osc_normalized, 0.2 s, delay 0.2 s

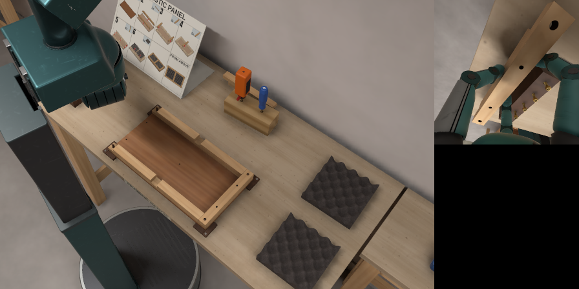R 164 545 48, 0 0 -100, 24 -97 0, 60, tips 0 -12 154, 44 25 152, -45 26 152. Base. Camera -89 -745 1351, 31 45 -84, 83 -56 0

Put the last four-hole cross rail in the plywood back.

[0.040, -0.265, 0.073, 0.000, 0.000, 0.000, 0.39, 0.000, 0.000, 0.000, 0.000, 0.000, 0.000, 0.000, 0.000, 0.000, 0.000, 0.000, 0.000]
